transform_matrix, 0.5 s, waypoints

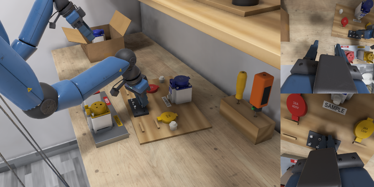R 558 3 40, 29 12 -95, 36 -93 -1, 8. L 441 279 258, 52 -7 -85, -14 -99 0, 58. Base. Camera 264 -786 614, 28 79 -54, 92 -38 -7
right matrix: 0.889 0.358 0.286 0.558 0.338 -0.934 0.117 0.003 0.308 -0.007 -0.951 0.040; gripper: 0.008
left matrix: 0.842 -0.137 0.522 0.441 -0.116 -0.991 -0.073 0.279 0.527 0.001 -0.850 0.258; gripper: 0.058
base: 0.000 0.000 0.000

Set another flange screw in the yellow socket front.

right matrix: 0.761 0.600 0.248 0.456 0.571 -0.800 0.185 -0.006 0.309 0.001 -0.951 0.110; gripper: 0.005
